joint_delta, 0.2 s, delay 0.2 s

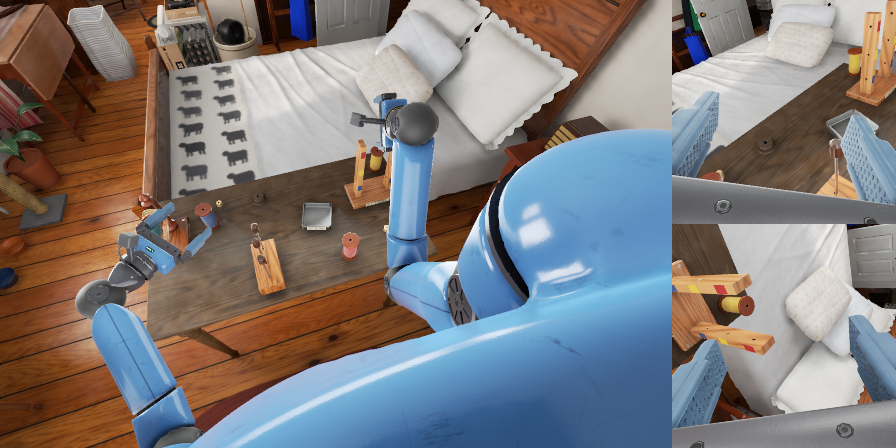R joints 27 17 130 5 -94 87, 555 -435 460, 75 -29 -60, 56 -22 80, 94. L joints 7 6 103 70 -67 95, 592 81 357, 57 -80 -17, -80 -49 -34, 94. Torso joints 816. Base. Camera 90 -35 931, 47 -27 -84, -50 -86 0

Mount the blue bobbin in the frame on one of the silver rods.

R500532495507517478500 L502471574376533812500
